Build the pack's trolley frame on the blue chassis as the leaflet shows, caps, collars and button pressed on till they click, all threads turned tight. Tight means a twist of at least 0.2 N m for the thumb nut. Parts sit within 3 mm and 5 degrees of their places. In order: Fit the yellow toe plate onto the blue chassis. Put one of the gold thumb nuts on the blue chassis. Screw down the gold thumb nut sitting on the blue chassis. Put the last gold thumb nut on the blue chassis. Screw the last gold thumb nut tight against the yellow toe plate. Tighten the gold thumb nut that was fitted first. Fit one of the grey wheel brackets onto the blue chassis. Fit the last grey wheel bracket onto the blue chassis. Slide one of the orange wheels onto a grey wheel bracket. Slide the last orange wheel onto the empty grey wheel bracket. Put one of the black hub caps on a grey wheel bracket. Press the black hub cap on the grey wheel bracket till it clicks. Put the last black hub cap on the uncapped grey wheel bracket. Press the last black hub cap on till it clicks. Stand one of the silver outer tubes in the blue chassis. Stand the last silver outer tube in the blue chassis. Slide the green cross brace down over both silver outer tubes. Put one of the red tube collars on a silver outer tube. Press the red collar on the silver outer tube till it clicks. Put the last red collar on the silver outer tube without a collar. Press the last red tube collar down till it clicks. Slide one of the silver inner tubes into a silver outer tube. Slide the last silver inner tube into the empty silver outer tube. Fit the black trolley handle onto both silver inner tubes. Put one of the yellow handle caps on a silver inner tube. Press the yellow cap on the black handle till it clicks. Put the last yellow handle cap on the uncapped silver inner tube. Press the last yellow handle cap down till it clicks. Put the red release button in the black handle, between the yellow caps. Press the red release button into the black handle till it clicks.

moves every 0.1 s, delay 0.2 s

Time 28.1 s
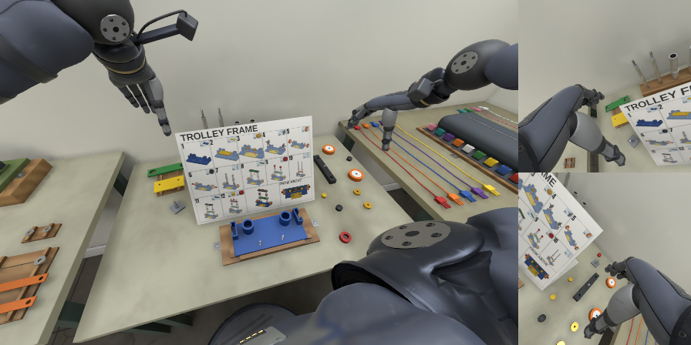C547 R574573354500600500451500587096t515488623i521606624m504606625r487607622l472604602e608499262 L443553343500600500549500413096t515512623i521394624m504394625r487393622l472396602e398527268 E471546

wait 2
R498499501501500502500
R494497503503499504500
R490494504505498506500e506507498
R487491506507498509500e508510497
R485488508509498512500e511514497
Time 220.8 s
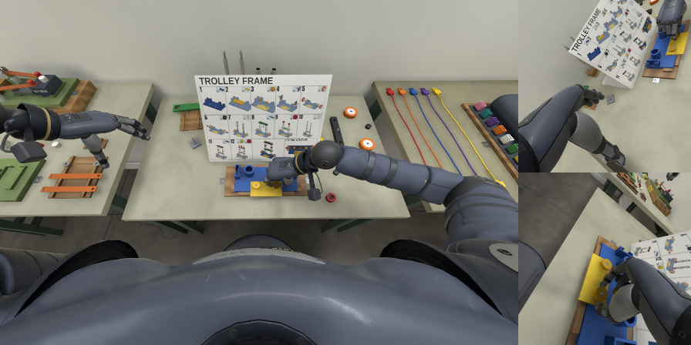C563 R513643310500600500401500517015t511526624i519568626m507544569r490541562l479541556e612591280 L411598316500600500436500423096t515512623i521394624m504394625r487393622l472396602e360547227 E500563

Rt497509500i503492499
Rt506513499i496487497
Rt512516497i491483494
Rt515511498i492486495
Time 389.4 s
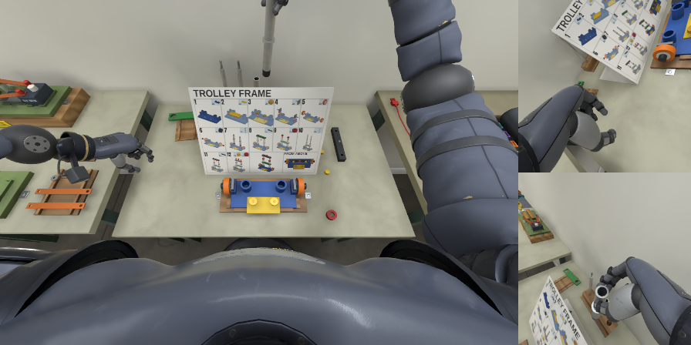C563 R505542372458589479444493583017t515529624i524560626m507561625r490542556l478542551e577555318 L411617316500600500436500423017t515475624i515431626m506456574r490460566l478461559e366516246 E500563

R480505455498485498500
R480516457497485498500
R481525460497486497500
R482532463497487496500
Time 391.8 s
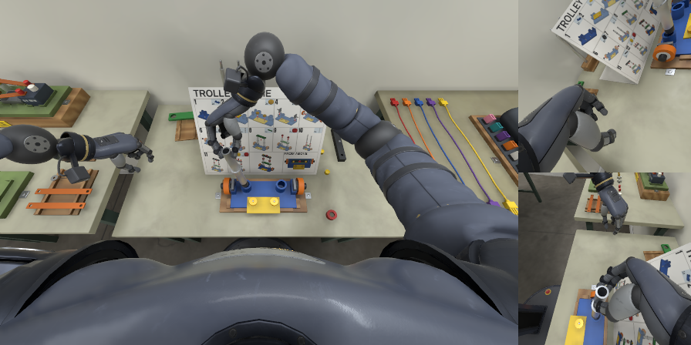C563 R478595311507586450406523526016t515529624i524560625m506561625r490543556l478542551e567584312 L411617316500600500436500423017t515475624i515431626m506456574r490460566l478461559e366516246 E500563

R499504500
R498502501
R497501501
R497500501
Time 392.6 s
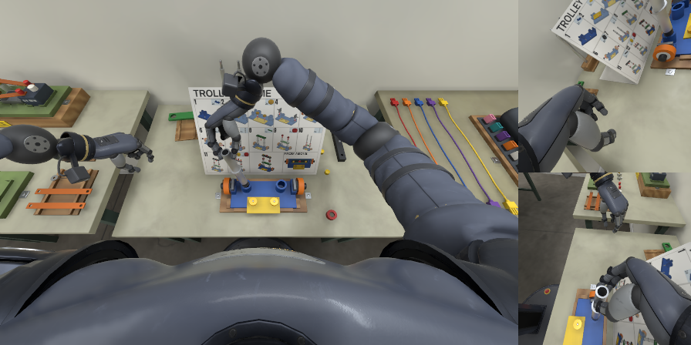C563 R478597312508586449406524526016t516529624i524560625m506561625r490543556l478542551e566585311 L411617316500600500436500423017t515475624i515431626m506456574r490460566l478461559e366516246 E500563

R507500498501500504500
R506500498501500504500
R506501498501500503500
R506501498501500503500
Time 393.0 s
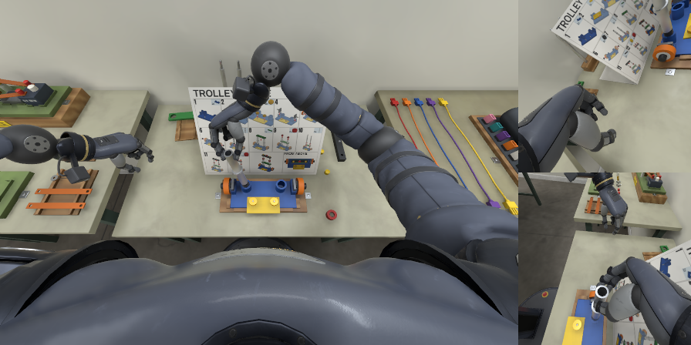C563 R480597311503587451405518526016t516529624i524560625m506561625r490543556l478542551e570587310 L411617316500600500436500423017t515475624i515431626m506456574r490460566l478461559e366516246 E500563

R506501498501500504500
R506501498501500504500
R506500499501500503500
R506500499500500503500
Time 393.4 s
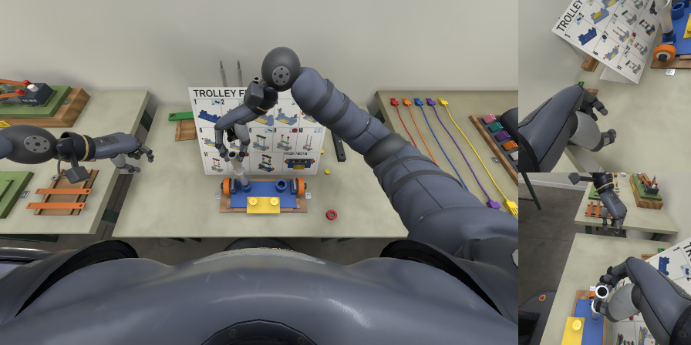C563 R482598310498588452404512527016t516529624i524560625m506561625r490543556l478542551e574589307 L411617316500600500436500423017t515475624i515431626m506456574r490460566l478461559e366516246 E500563

R506501498500500503500
R506502498501500503500
R506502498501500503500
R505503499501500503500
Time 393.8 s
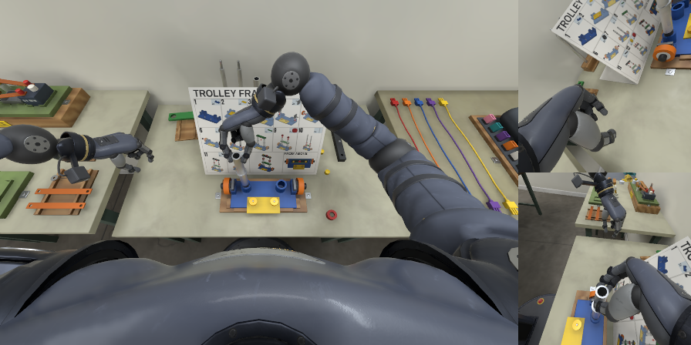C563 R484598310494588453404507527016t516529624i524560625m506561625r490543556l478542551e578591305 L411617316500600500436500423017t515475624i515431626m506456574r490460566l478461559e366516246 E500563

R505502499501500503500
R504503499
R503504499500500501500
R501505500
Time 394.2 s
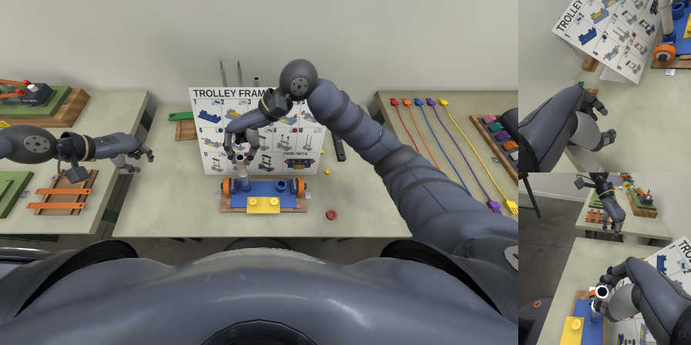C563 R486599309490589455404503527016t516529624i524560625m506561625r490543556l478542551e582593302 L411617316500600500436500423017t515475624i515431626m506456574r490460566l478461559e366516246 E500563

R500506500
R500506500
R500506500
R500505500
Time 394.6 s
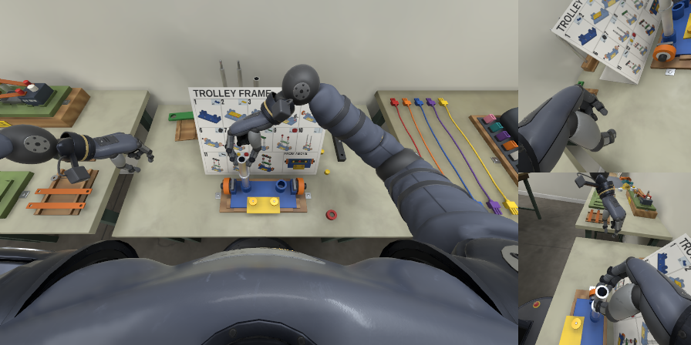C563 R487601309489589455404501527016t516529624i524560625m506561625r490543556l478542551e583595300 L411617316500600500436500423017t515475624i515431626m506456574r490460566l478461559e366516246 E500563

R500505500
R500505500
hold
hold
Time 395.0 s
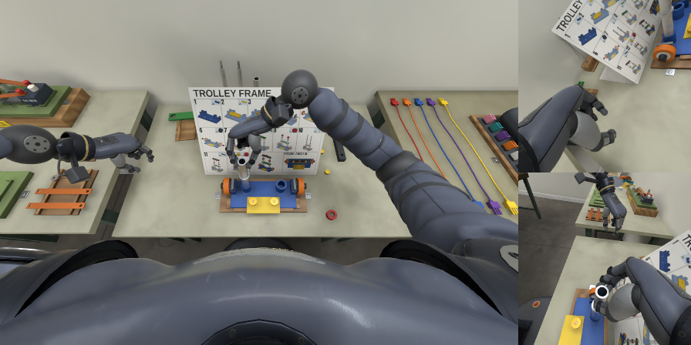C563 R487604309489589455404501527016t516529624i524560625m506561625r490543556l478542551e583596299 L411617316500600500436500423017t515475624i515431626m506456574r490460566l478461559e366516246 E500563

hold
Rt501508498i499496499m500497499
Rt500499500i500499500m500499500
R500500500500501500500t500498500i500502500m500502500
Rt500498500i500503500m500503500
Rt500497500i500504500m500504500
R501498500t500493500i500509500m500509500r500499502l500499501
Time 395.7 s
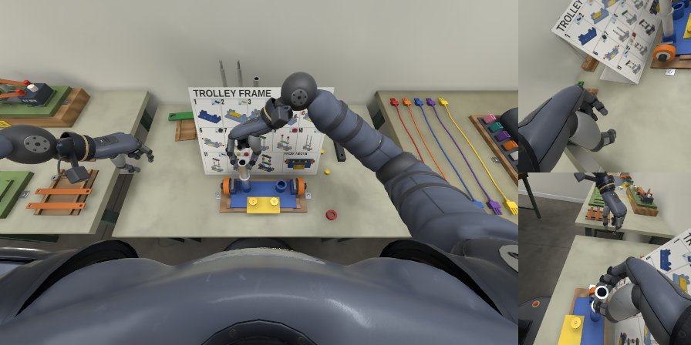C563 R487605309488589455404501527019t515527624i524561625m506561625r490543556l478542551e583596299 L411617316500600500436500423017t515475624i515431626m506456574r490460566l478461559e366516246 E500563

R501490503t500494500i500509500m500509500r500498506l500498505
R502482506t500497500r500499504l500499504
R502479507500499500500r500497504l501498504
R501481506r500499505l501499504
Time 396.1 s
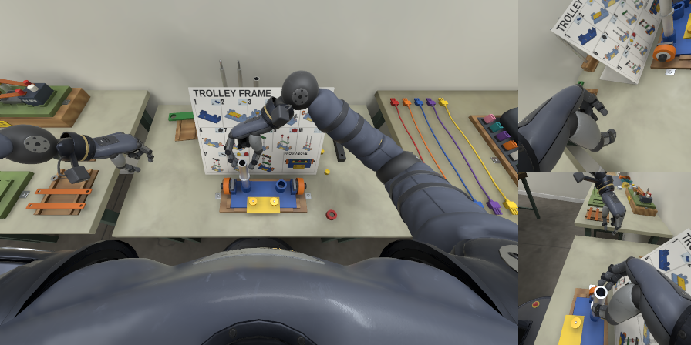C563 R487604309488589455404502528030t515523624i524567625m506568625r490542557l478541551e583595300 L411617316500600500436500423017t515475624i515431626m506456574r490460566l478461559e366516246 E500563

R501487504l501499504
hold
Rr500500502
Rl500500501
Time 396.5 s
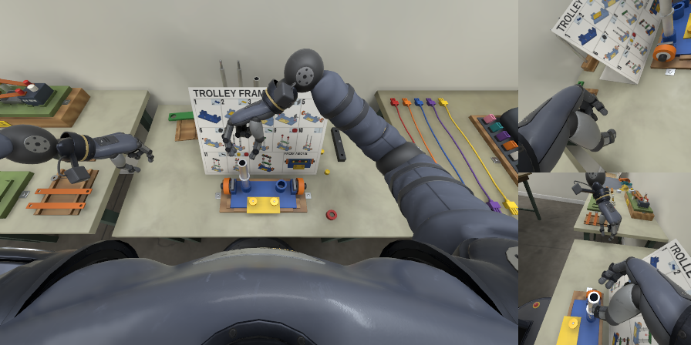C563 R488595312489589455404501527037t515521624i524572625m506573625r490540564l479539558e582591303 L411617316500600500436500423017t515475624i515431626m506456574r490460566l478461559e366516246 E500563

R500499501t500499500i500502500m500501500 L500498500
R502492510500504500500 L499488501499501500500
R504484521500508500500 L499476501498501501500
R505477532500511500500 L499466501498501500500
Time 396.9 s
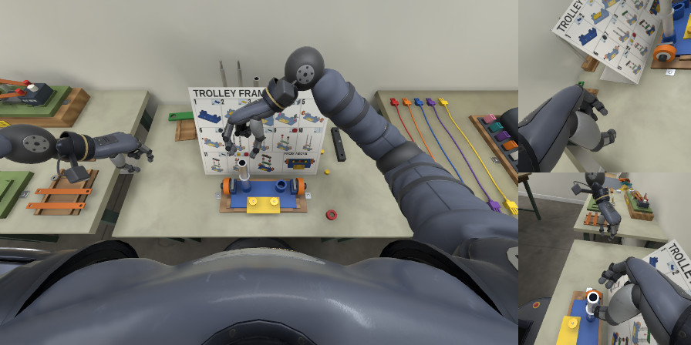C563 R488595313488589455404502528038t515521624i524573625m506573625r490540566l479539559e582591303 L411616316500600499436499423017t515475624i515431626m506456574r490460566l478461559e366516246 E500563

R507473539499514501500 L499462501498501499500
R507474543499516501500 L500467500500500500500e506487483
R507478545500516500500 L502476498502498500500e508484487
R508482547500516500500 L503488498502499500500e505490492
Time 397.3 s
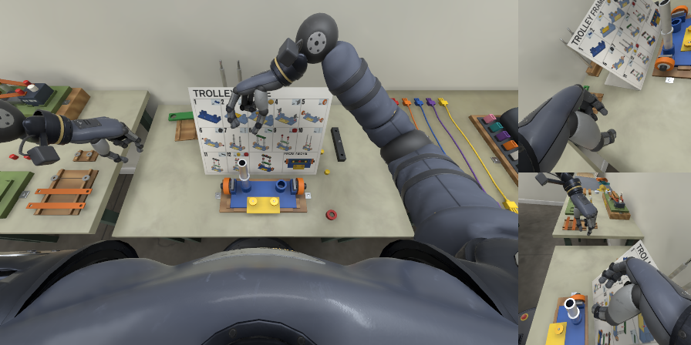C563 R490585328480588457411501545039t515520624i524574625m506573625r490540566l479539560e582585307 L410602316500600497435498424017t515475624i515431626m506456574r490460566l478461559e367514239 E500563

R508485548500517501500 L501496499
R507490549500517501500
R507495549500517500500
R508501549500517500500
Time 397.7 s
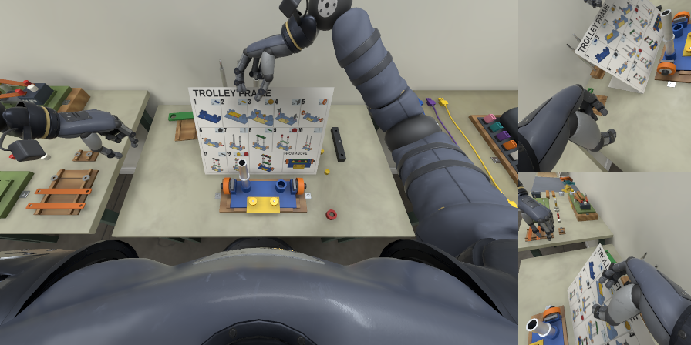C563 R493577349469587463424501565039t515520624i524574625m506573625r490540566l479539560e581578311 L411597316500600500436499424017t515475624i515431626m506456574r490460566l478461559e369509235 E500563

R508507549501517501500
R508514548501517501500
R507520546500517500500
R507526543500517500500
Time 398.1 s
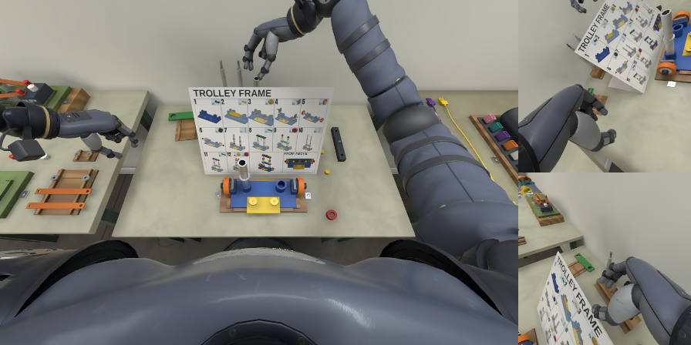C563 R496578371460587471443501582039t515520624i524574625m506573625r490540566l479539560e579574313 L411597316500600499436499424017t515475624i515431626m506456574r490460566l478461559e370509235 E500563

R506530540501516500500
R506534537501515500500
R505534533501514501500
R504528524501511501500
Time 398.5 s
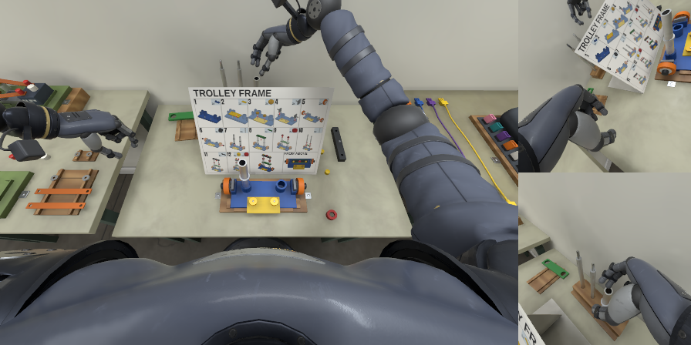C563 R499589390454587482465501594039t515520624i524574625m506573625r490540566l479539560e574575314 L411597316500600499435499424017t515475624i515431626m506456574r490460566l478461559e370509235 E500563

R502520515501507500500e495502501 L500500500
R501511507
hold
hold
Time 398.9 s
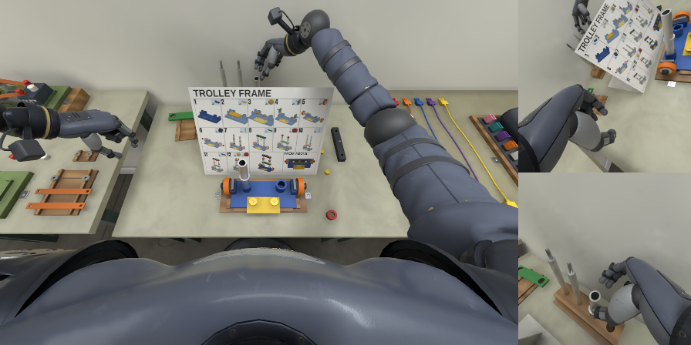C563 R500599399451586488477500597039t515520624i524574625m506573625r490540566l479539560e570577314 L411597316500600499435499424017t515475624i515431626m506456574r490460566l478461559e370509235 E500563

hold
R497509499
R493517498
R492519498
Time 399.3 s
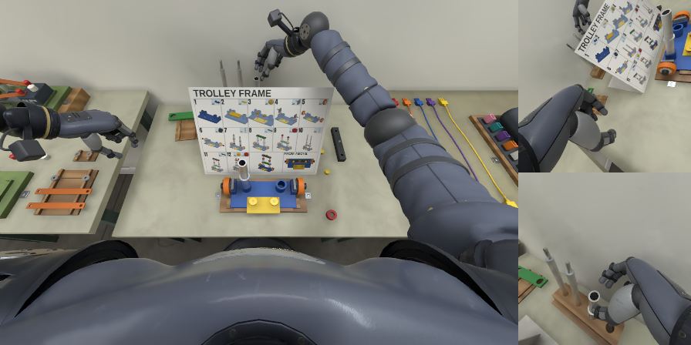C563 R500600400451587489478500598039t515520624i524574625m506573625r490540566l479539560e570577314 L411597316500600499435499424017t515475624i515431626m506456574r490460566l478461559e369509235 E500563

R493516498500501500500
R496510498
R499503499
hold
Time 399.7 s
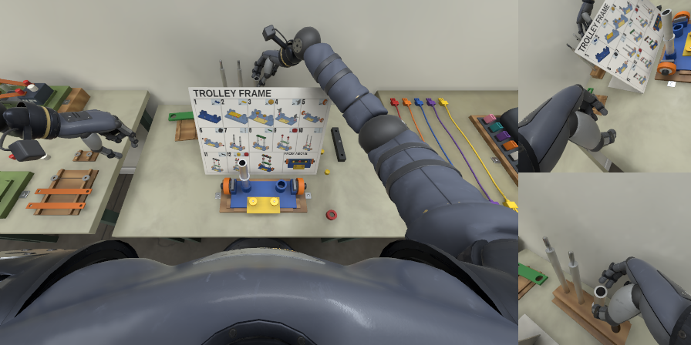C563 R497608399451587489478500598039t515520624i524574625m506573625r490540566l479539560e568581313 L411597316500600499435499424017t515475624i515431626m506456574r490460566l478461559e370509235 E500563

Rt500504500i500495500m500496500
Rt500505500m500495500
Rt500505500i500495500m500495500
Rt500504500i499494500m500495500
Rt500504500i500495500m501495500
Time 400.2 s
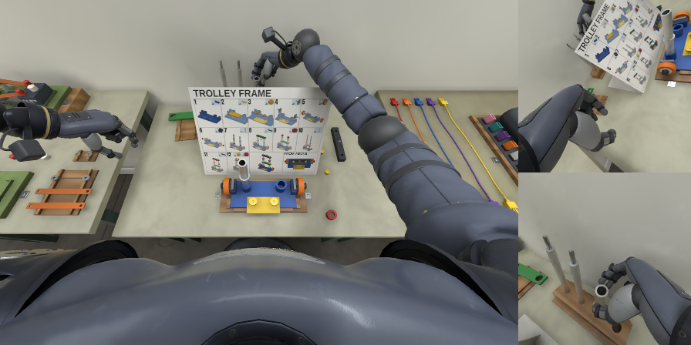C563 R497608399451587489479500598033t515523624i524571626m506570625r490540566l479539560e568581313 L411597316500600499435499424017t515475624i515431626m506456574r490460566l478461559e370509235 E500563

Rt499504500i500494500m501495500
Rt499504500i500494500m500495500
Rt500504500i500494500m500494500
Rt500499500i500499500m500494500
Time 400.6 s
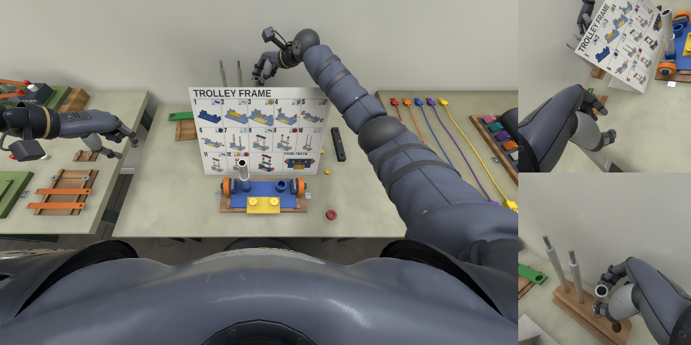C563 R497608399451587489479500598022t515528624i524564626m507564626r490540566l479539560e568581313 L411597316500600499435499424017t515475624i515431626m506456574r490460566l478461559e369509235 E500563

Rt501506499i499497499m500498499
Rt501512496i499496498m499497497r500500498l500501498
Rt501515496i499495498m499497497r500500497l501500497
R500499500i499494498m500495497l501501497
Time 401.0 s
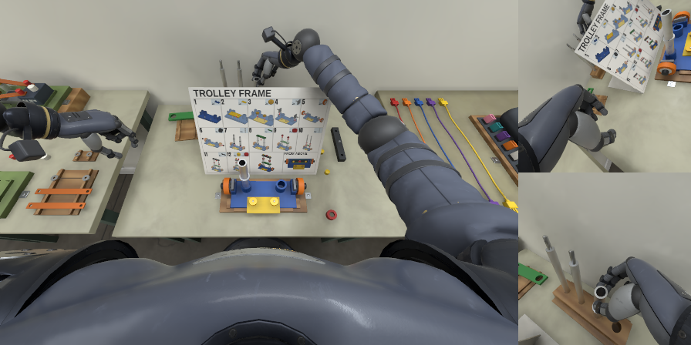C563 R497608399451587490479500598019t515527625i524561626m507561626r490540566l479539560e568581313 L411597316500600499435499424017t515475624i515431626m506456574r490460566l478461559e370509235 E500563

R500492500t501513497i499492498m500493498r500500497l501501497
R500484500r500500497
R500480500r500500497l500500498
R500480499t501515496r500500497l500500498
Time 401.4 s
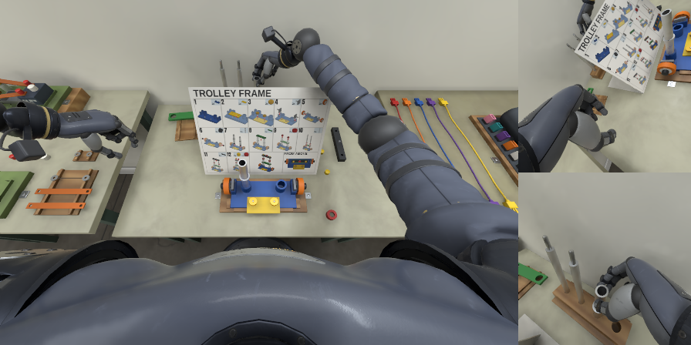C563 R497607399451587489479500598017t515530624i524562625m506562625r490540563l479540556e568581313 L411597316500600499435499424017t515475624i515431626m506456574r490460566l478461559e369509235 E500563

R500482499l500500498
R500484500r500501497l500501498
R500490500m500493497l500501498
hold
